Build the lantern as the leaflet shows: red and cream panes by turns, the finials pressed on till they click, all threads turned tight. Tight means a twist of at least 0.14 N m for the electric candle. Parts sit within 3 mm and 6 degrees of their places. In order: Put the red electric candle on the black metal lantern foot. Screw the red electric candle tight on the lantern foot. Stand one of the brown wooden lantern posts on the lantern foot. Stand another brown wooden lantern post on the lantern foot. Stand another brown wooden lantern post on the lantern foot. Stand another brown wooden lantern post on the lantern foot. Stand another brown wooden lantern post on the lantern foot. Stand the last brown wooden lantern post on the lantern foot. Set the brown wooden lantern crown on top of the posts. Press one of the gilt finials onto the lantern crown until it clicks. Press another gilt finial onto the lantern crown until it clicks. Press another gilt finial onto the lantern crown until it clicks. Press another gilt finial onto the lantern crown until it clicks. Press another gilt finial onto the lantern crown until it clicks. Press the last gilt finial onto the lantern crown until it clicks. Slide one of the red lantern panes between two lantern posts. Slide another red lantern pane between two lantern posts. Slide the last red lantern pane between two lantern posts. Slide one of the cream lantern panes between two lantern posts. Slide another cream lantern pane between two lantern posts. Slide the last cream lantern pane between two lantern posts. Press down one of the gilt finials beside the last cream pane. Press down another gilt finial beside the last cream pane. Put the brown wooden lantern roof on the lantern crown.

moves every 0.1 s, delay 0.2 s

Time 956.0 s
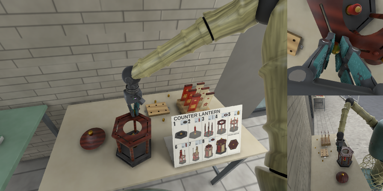C541 R487633370500600500408500462013e579505339 E497540

hold
R500500500
R500502500500500500518
R500502500
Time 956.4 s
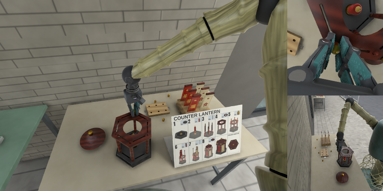C541 R487633370500600500408500462013e579505339 E497540

hold
hold
hold
hold
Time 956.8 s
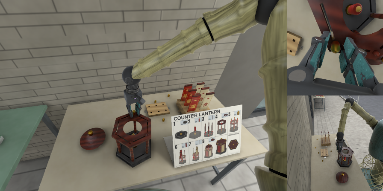C541 R487634370500600500408500462032e579505339 E497540

hold
R500483499
R500466500e512488488
R504457502e518488485
R511459506499500499506e521489485
